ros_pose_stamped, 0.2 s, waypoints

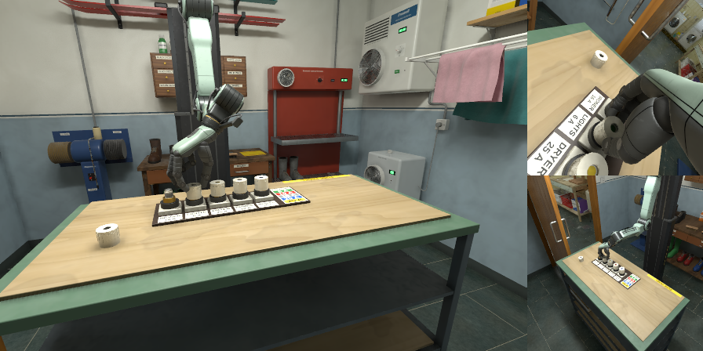R 536 -96 89, 1 -1 -100, 12 -99 1, 32, tips 17 29 148, 32 79 149, 8 82 150, -13 51 67. Base. Camera 1236 -121 300, -91 31 -27, 32 95 -2
pose: {position: {x: 0.5361, y: -0.0959, z: 0.0893}, orientation: {x: 0.998, y: 0.062, z: 0.004, w: 0.005}}
gripper: {position: 0.0317}
thumb: {thumb_x: 0.0169, thumb_y: 0.0294, thumb_z: 0.1483}
index: {index_x: 0.0317, index_y: 0.0788, index_z: 0.1493}
middle: {middle_x: 0.0079, middle_y: 0.0817, middle_z: 0.1502}
ring: {ring_x: -0.0133, ring_y: 0.0514, ring_z: 0.0669}
base: {forward: 0.0000, left: 0.0000, turn_left: 0.000}

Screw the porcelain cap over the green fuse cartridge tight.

pose: {position: {x: 0.5338, y: -0.0952, z: 0.0892}, orientation: {x: 0.999, y: 0.043, z: -0.001, w: -0.001}}
gripper: {position: 0.0341}
thumb: {thumb_x: 0.0152, thumb_y: 0.0281, thumb_z: 0.1474}
index: {index_x: 0.0317, index_y: 0.0798, index_z: 0.1493}
middle: {middle_x: 0.0079, middle_y: 0.0827, middle_z: 0.1502}
ring: {ring_x: -0.0133, ring_y: 0.0514, ring_z: 0.0668}
base: {forward: 0.0009, left: 0.0000, turn_left: 0.000}
